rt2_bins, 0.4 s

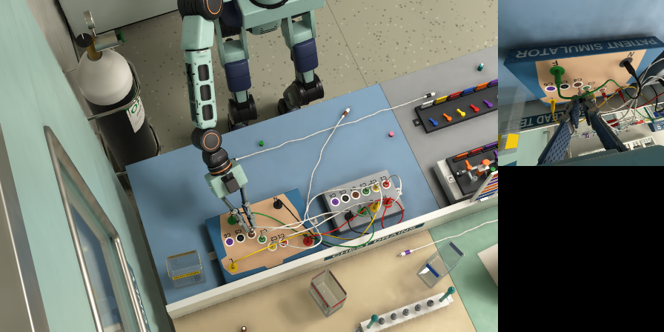R 707 -289 943, 70 17 -70, -23 97 0, 10. Base. Camera 1317 -436 2838, -38 10 -92, 31 95 -2

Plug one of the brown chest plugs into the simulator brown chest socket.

0 128 128 125 129 130 128 244 128 128 128
